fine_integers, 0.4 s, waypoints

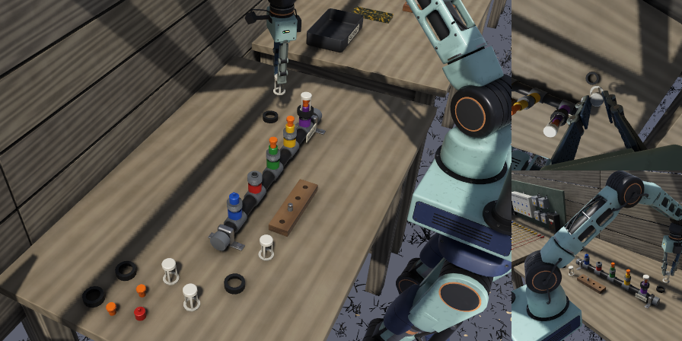R 605 -166 149, 1 0 -100, 71 -71 1, 28. Base. Camera -97 1059 1004, 41 -64 -65, -85 -53 -1
60503,-16602,14852,28951,11966,149,2833,0,0,0

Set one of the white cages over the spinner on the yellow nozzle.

51320,-5127,21223,29014,12010,44,2548,-23,-11,0
